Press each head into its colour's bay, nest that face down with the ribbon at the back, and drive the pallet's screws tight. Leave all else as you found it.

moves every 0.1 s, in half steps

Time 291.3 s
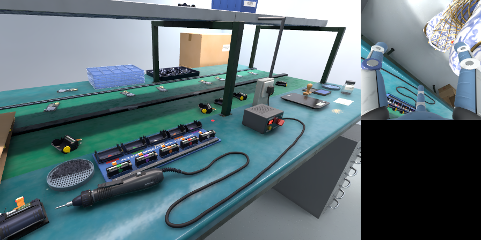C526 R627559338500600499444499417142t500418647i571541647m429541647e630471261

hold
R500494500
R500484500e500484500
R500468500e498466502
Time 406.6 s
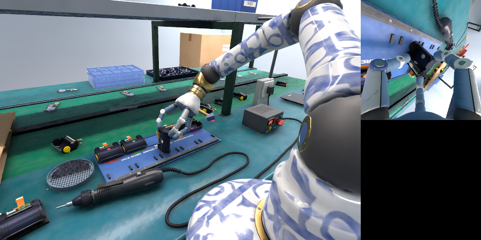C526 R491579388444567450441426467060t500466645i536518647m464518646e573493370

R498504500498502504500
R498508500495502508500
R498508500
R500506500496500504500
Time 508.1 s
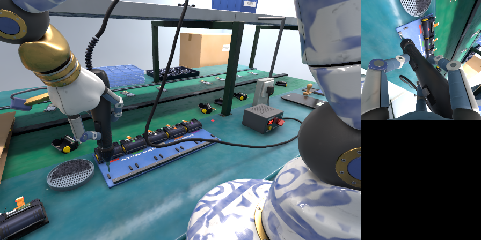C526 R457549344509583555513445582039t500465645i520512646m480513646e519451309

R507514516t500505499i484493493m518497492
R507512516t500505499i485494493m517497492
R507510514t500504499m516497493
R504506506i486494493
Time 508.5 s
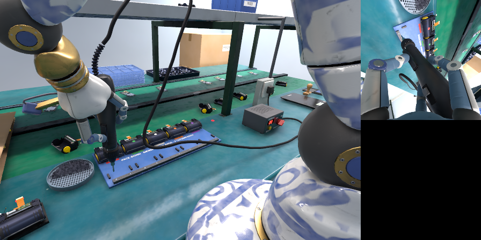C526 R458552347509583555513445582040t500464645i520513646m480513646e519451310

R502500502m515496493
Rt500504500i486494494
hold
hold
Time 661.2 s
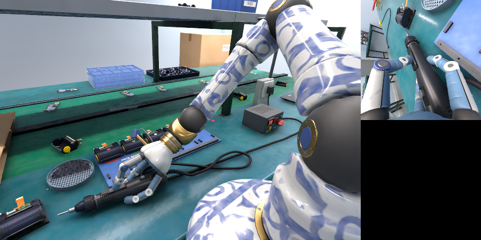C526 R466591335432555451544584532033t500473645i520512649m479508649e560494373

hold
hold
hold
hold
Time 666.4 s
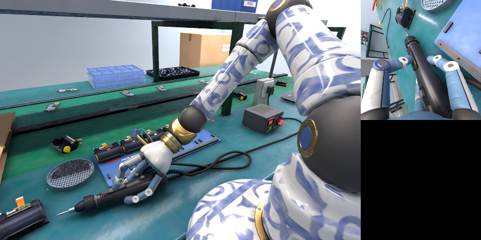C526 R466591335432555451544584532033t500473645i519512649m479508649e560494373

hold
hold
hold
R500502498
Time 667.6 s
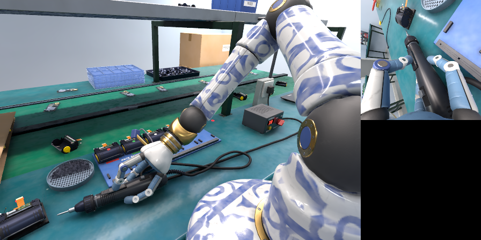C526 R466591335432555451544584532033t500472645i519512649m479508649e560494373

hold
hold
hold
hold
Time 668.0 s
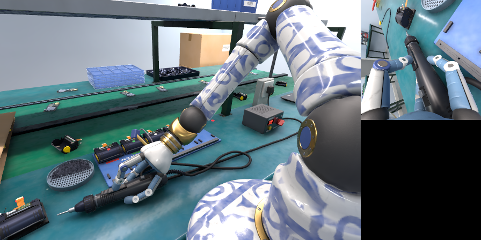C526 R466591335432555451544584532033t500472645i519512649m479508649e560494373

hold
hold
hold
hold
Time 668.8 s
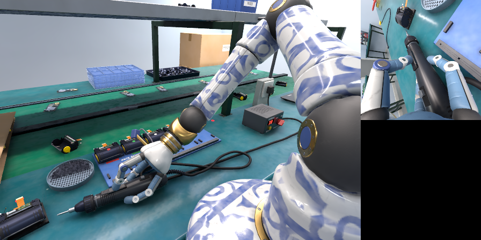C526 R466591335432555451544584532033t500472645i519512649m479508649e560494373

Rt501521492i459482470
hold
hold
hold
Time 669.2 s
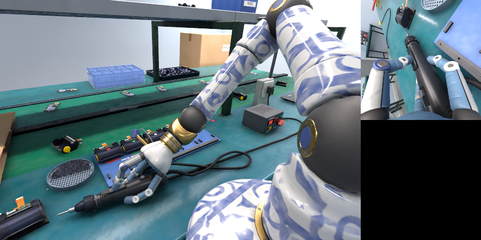C526 R466591335432555451544584532033t500472645i519512649m479508649e560494373

R500502500502500496500t501520492i461481471m538482472
R500504500t500510497i479491490m521491490
R500502500504500496500t500500499i500500501m501500500
R500500500505500492500t500499500i501501500m499501500
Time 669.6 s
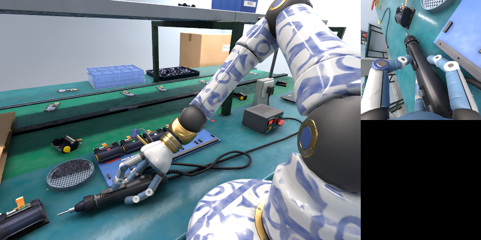C526 R467591335433556451545583533037t500470645i521512650m477509649e560493373

R500498500507500487500t500499500
R500498500509500487500i501501499m499501499
R498498502511500487500t500498500i501501499m499502499
R498496502509500485500t500490501i509506497m492508497
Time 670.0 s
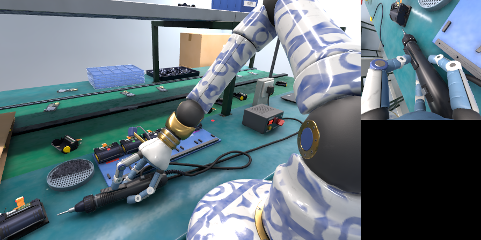C526 R467591336438564455552577538042t500468645i523514649m474510649e555486370

R500494500509500485500t500481502i516509497m485513497
R500494500507500489500t500479501i513507498m486512497
R500488500t500491500i507504499m493506499
R500472502502500498500t500502500i505502500m500501500
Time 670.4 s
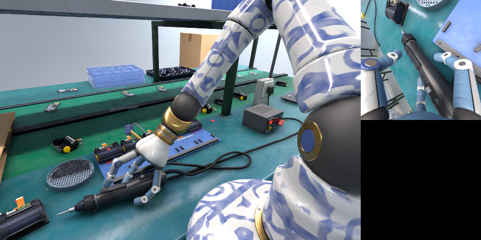C526 R467589336442569457556572541074t500449646i534520646m462522646e550479365

R500452500502500498500t500507500
R504436498504500496500t500507500i501500500
R510430495504500494500t500505500
R517424491507500489500t500504500
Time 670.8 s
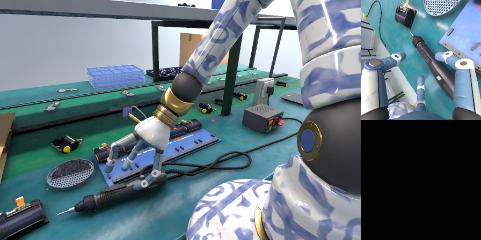C526 R469576335444573460559569542069t500457646i536521646m464521646e549465353

R525418486511500485500
R529416484513500481500
R529418486513500481500
R525430486511498483500
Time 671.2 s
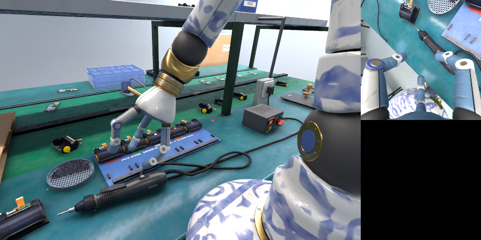C526 R474561333453582467566558548068t500458646i536521646m464521646e546448322

R521444488507498487500
R514460493505500490500
R510474495504500494500
R504488498
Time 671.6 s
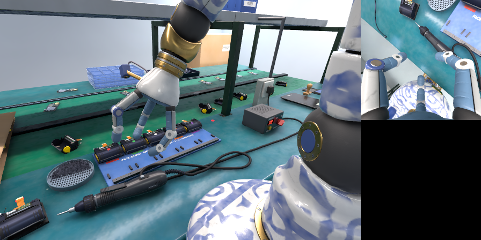C526 R478552331460587471570550551067t500458646i536521646m464521646e545444304

R502496500
hold
hold
hold
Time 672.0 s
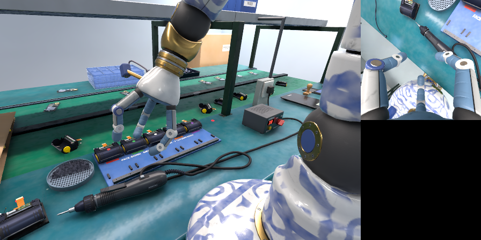C526 R478552331460587471570550551067t500459646i536521646m464521646e545444303

hold
hold
hold
hold
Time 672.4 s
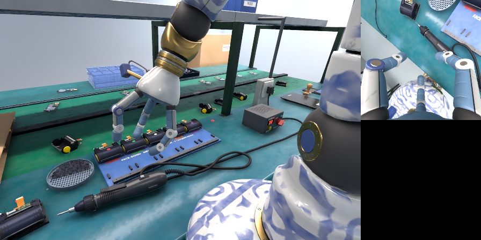C526 R478552331459587471570550551067t500459646i536521646m464521646e545444303

done
